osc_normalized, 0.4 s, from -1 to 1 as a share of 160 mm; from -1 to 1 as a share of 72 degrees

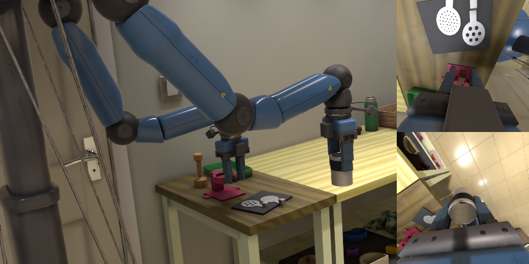R 630 -221 149, 0 0 -100, -28 -96 0, 54. L 505 104 70, 0 0 -100, -100 -5 0, 36. Base. Camera -313 -1189 553, 47 86 -21, 86 -50 -10

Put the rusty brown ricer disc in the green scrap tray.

[0.000, 0.000, 0.000, 0.000, 0.000, 0.000, 0.06, 0.002, -0.001, 0.004, 0.000, 0.000, 0.000, 1.00, 0.000, 0.000, 0.000]
